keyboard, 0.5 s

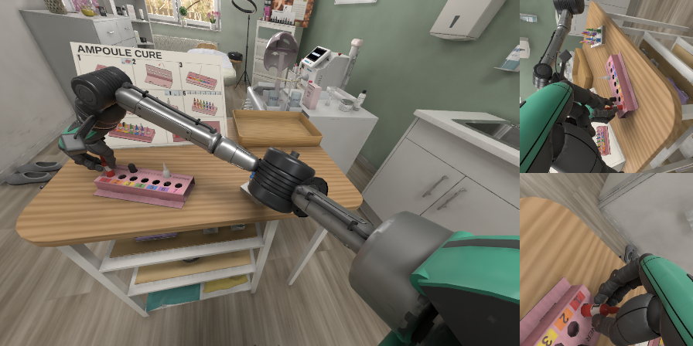R -339 312 344, 2 96 27, -99 5 -9, 8, tips 15 35 124, 23 59 125, 6 58 126, -10 43 56, -22 42 51. L -484 190 133, -11 78 62, -98 1 -18, 61, tips 15 5 124, 15 -99 126, 6 -44 74, -10 -40 66, -21 -39 60. Base. Head -30 28. Camera 1198, 8 65 76, 99 -12 0

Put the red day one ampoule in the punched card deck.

R> a1 f13 i1 x8
